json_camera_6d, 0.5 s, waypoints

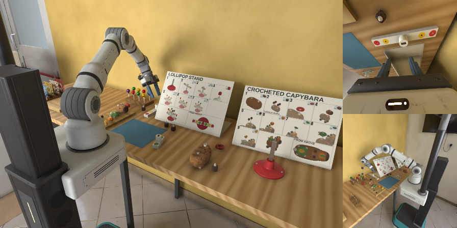R -99 -121 1466, 37 93 8, 65 -32 69, 50. Base. Camera 631, -1 -91 -43
{"arm": {"position": [-0.099, -0.121, 1.466], "rotation": [-0.664, 0.201, 0.720, 0.651, -0.318, 0.689], "gripper": 0.050}, "base": [0.000, 0.000, 0.000]}

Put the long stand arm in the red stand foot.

{"arm": {"position": [-0.089, -0.106, 1.489], "rotation": [-0.668, 0.209, 0.715, 0.641, -0.327, 0.695], "gripper": 0.050}, "base": [0.000, 0.000, 0.000]}
